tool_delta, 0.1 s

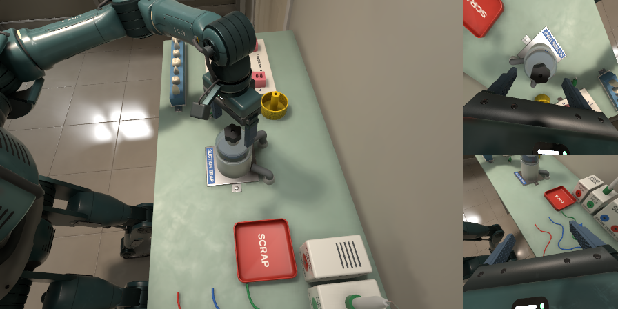R -169 448 -66, 43 60 67, 90 -28 -32, 110. L -9 445 337, 0 100 1, -67 0 75, 91. Base. Camera 609, -2 86 51, 100 2 0

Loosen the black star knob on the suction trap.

R500500500 L500499513500500500467
